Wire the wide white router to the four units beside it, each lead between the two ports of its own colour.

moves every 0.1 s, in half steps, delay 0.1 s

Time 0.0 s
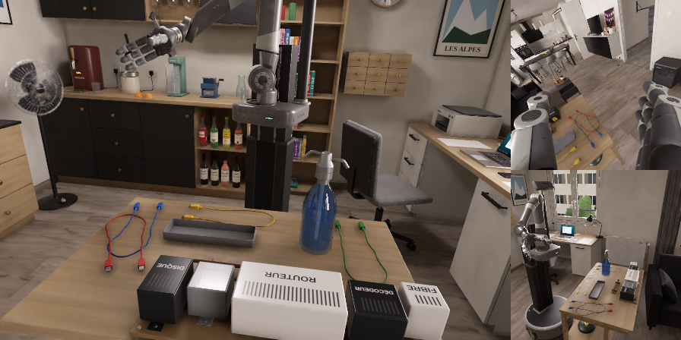C520 R398506556450530419427536558152t500408676i530590678m500590678r470590678e517435619

hold
Ri500503499r500503499
Ri500513494r500513494
Ri500520490r500520490
Ri500527483r500527483
Ri500521485r500521485
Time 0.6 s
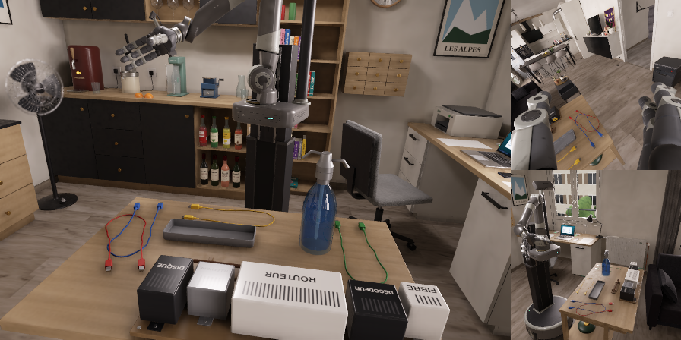C520 R398506556450530419427536558152t500408676i530606671m500590678r470606671e517435619

Ri500513490r500513490
Ri500507494r500507494
hold
Rt500501500m500499500
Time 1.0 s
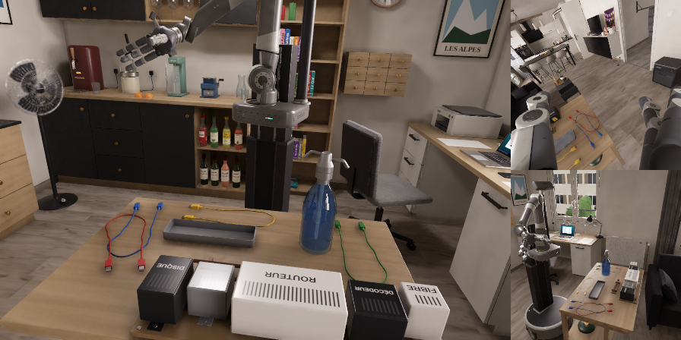C520 R398506556450530419427536558152t500407676i530624658m500590678r470624658e517435619

R500512503t500509500m500491500
R502530507t500512500m500488500
R503552511504498504500t500511499m500489499
R502570515512496508500t500509499m500490499
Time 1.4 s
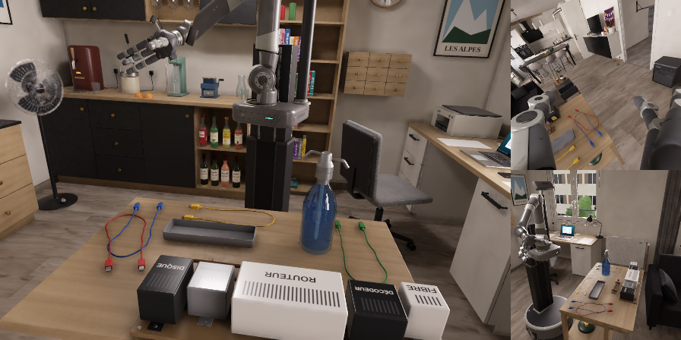C520 R398510557450530419427535558139t500417676i530625657m500579679r470625657e516434619

R502582518523490513500t500507500m500489500
R504586520538484521500t500507500m500488500
R505584518545480525500t500507500m500488500
R505580515548478525500t500507500m500488500
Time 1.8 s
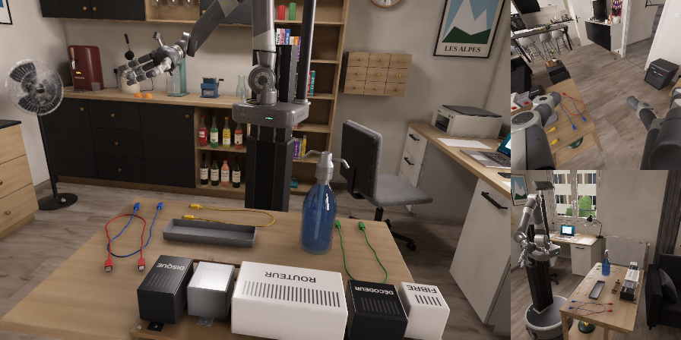C520 R399528561453541422418513556116t500426676i530625657m500565678r470625657e507434618

R502576515549476523500t500508500m500488500
R502570515548474522500t500508499m500488500
R503566514548472519500t500509500m500488500
R503562511546472518500t500509500m500488500
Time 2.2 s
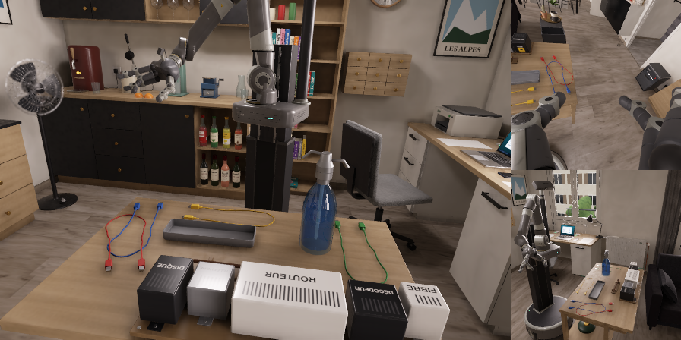C520 R400545564458559431410479538092t500435676i530625657m500551678r470625657e500435617

R502560510546470518500t500510500m500488500
R502560510546468518500t500510500m500488500
R502558510545466516500t500510500m500488500
R503556508543466515500t500511500m500488500
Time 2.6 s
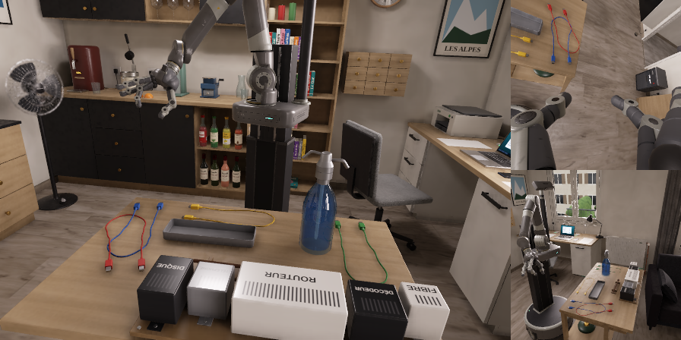C520 R401559567464576445409459504067t500446676i530625657m500536678r470625657e494436615

R503556508543466515500t500511500m500488500
R503554508545464513500t500512500m500495500
R503554508543464512500t500512500m500495500
R502552507542462514500t500512500
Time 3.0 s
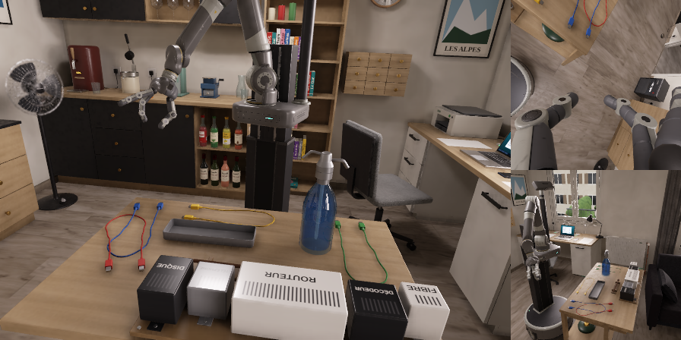C520 R401572569468587463418454465043t500458676i530625657m500525678r470625657e488437612

R503550508540462512500t500513500
R503548508539466511500
R506550508537466510500t500512496i500497503m500481493r500497503
R506558511537466510500t500505500i500500501m500500499r500500501e474520439
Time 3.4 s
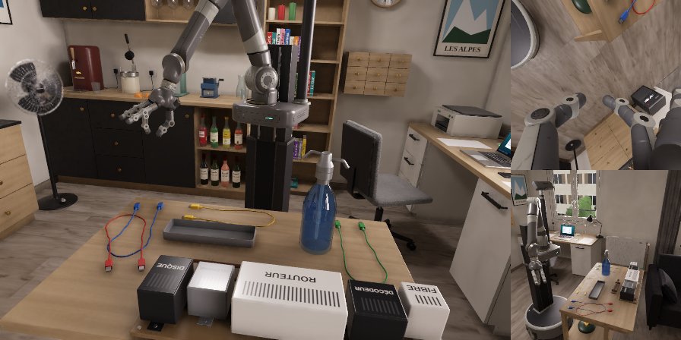C520 R402583571468593481437464431027t500471676i530625657m500521678r470625657e481439605

R506568517533470508500m500504501e466526437
R507576525520482505500
R509578532510492501500
R510564539
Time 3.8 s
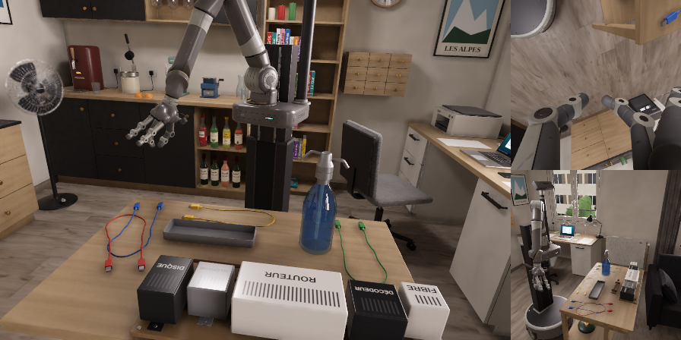C520 R403598576466594493453476415022t500475676i530624658m500521678r470624658e473445593

R510548536i500501499r500501499
R507538522
R503530508
R500516500
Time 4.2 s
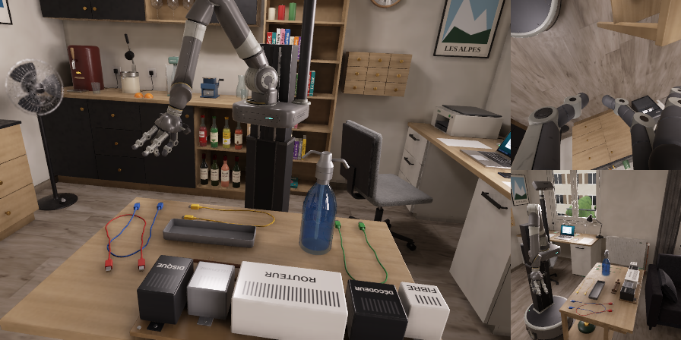C520 R405609582466594493454477414023t500475676i530623658m500521678r470623658e462451594

R500504500
Ri500502498
hold
B500500501
B501500508
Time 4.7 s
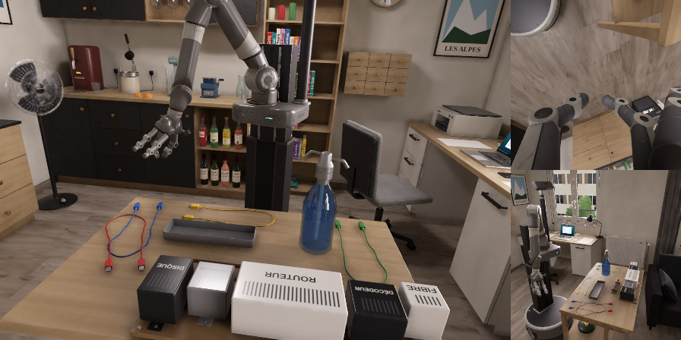C520 R405610582466594493453477415023t500475676i530623659m500521678r470623658e460452593

B502500521
B502500534
R501500499 B503500546
R501498499 B504500555
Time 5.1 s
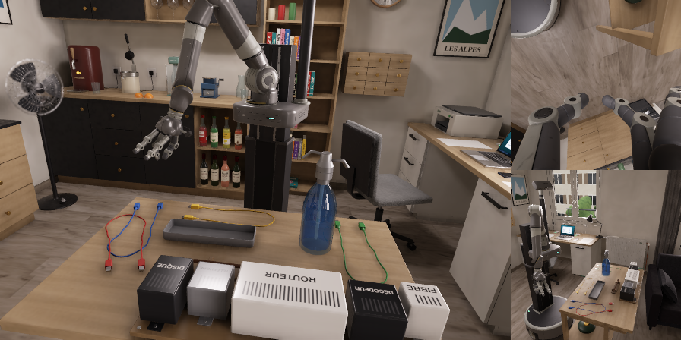C520 R407610575466594491458477412023t500475676i530623659m500521678r470623658e462452590

B505500564
R501500499 B505500569
B505500573
B506500575
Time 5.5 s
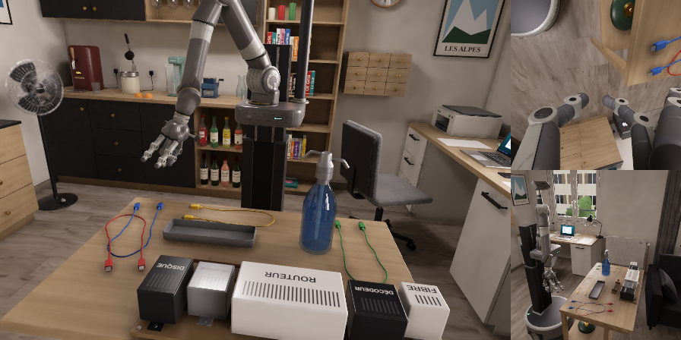C520 R419610553469594485476477406023t500475676i530623659m500521678r470623658e470452578

B506500574
B505500571
B505500565
B504500558
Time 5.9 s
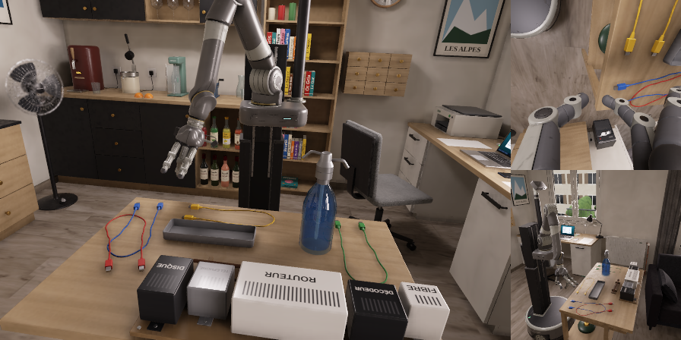C520 R439610531473594479497477403023t500475676i530623659m500521678r470623658e482452567

B504500549
B503500538
B502500526
R499500501 B501500513
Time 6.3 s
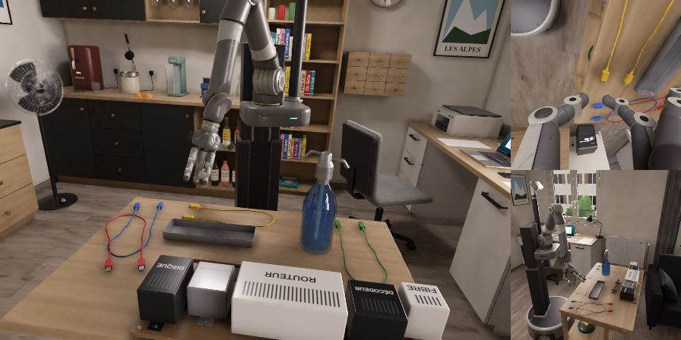C520 R455610519476594475512477403023t500475676i530623659m500521678r470623658e492452561

R496500502 B505500503
R497500500 B516500499
B530500499
R503502494500500500500 B543500500
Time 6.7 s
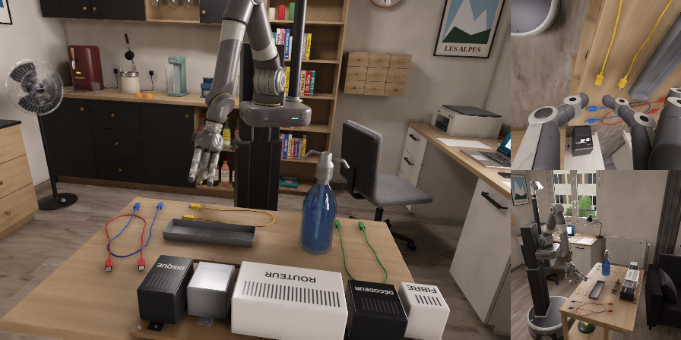C520 R457610516477594474515477404023t500475676i530623659m500521678r470623658e494452557

B552500501
B557500501
B555500501
B549500501
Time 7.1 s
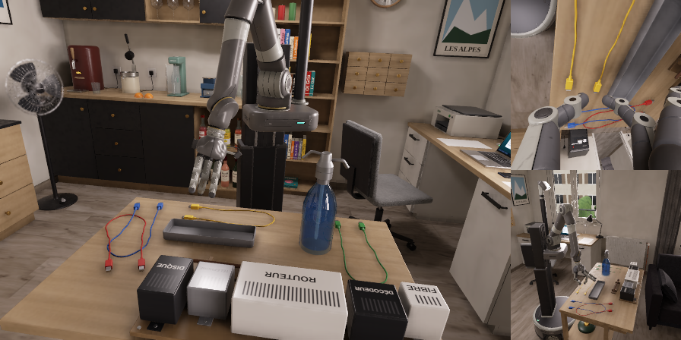C520 R461610494477594474515477404023t500475676i530623659m500521678r470623658e498452536

B539500500
B527500500
B512500500
hold
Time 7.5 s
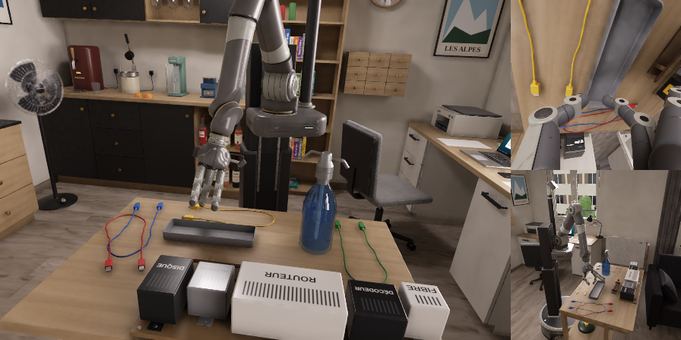C520 R465610476477594474515477404023t500475676i530623659m500521678r470623658e502452519

hold
hold
hold
hold
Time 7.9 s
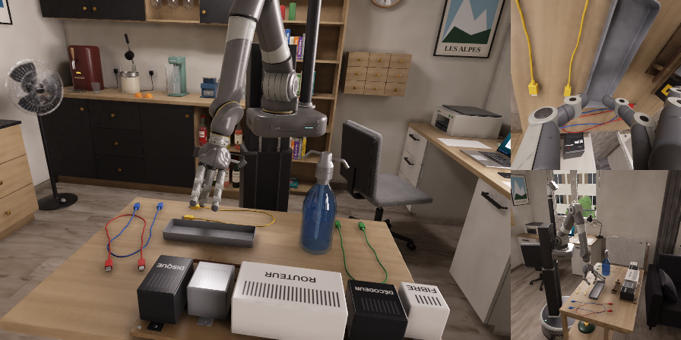C520 R465610476477594474515477404023t500475676i530623659m500521678r470623658e502452518

hold
R500518497
R500538497500502500500
R500552497
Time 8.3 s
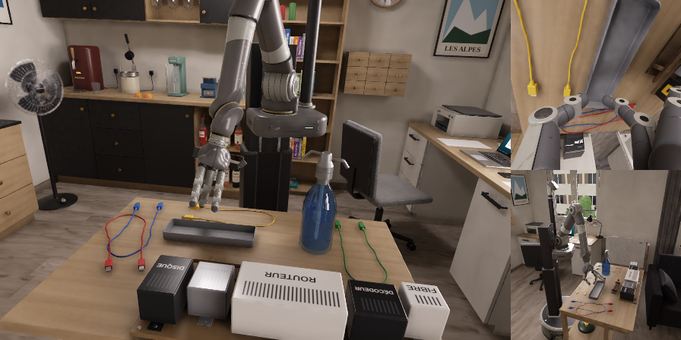C520 R465612476477594474515477404023t500475676i530623659m500521678r470623658e501453517

R500556497
R500552500
R499540499
R500522494
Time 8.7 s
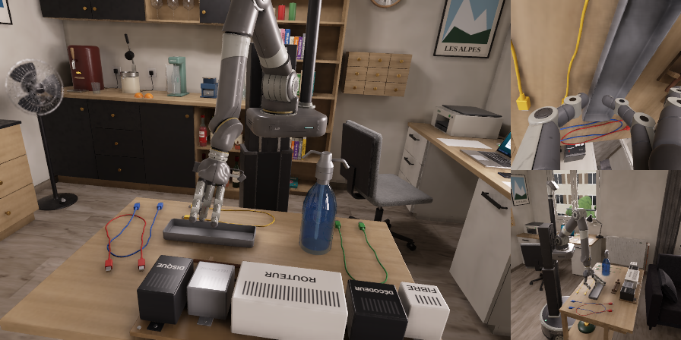C520 R465623475477594474514477404023t500475676i530623659m500521678r470623658e496462508

R499506489
R498500479
R496498475
R496500475
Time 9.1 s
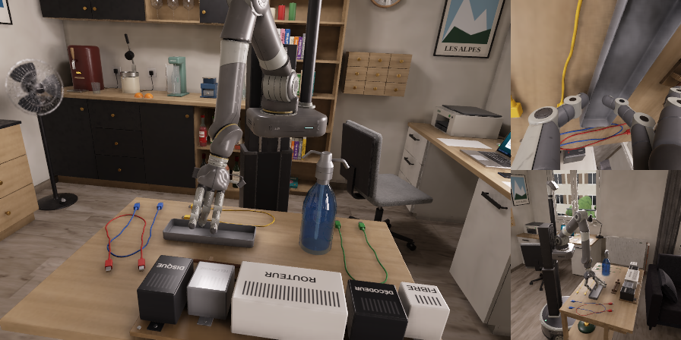C520 R465626472477594474514477404023t500475676i530623659m500521678r470623658e495465505

R497500476
R499500480
R498496485
R499484499
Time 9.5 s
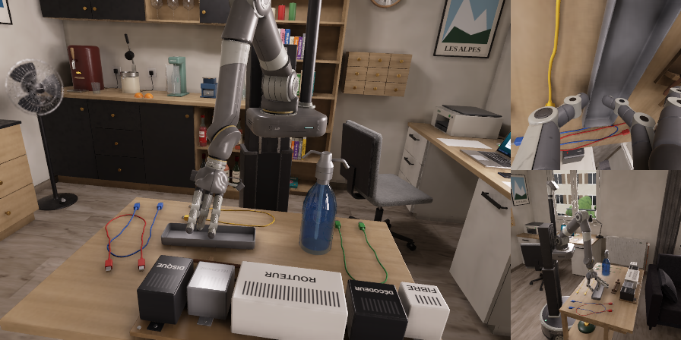C520 R464626467477594474514477404023t500475676i530623659m500521678r470623658e497466503

R499472513501500499500
R493464529508498494500
R482462540516496488500
R470472551523496483500
